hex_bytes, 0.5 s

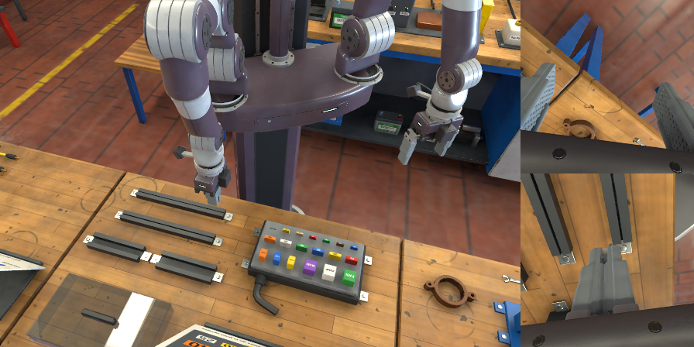R -119 758 591, -2 100 1, 29 0 96, 4. L 403 639 642, 0 100 0, 96 0 29, 94. Base. Camera 855, 0 74 67, 100 0 0

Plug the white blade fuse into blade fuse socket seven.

23A791887800800800FF97FE809803800800800000800800800
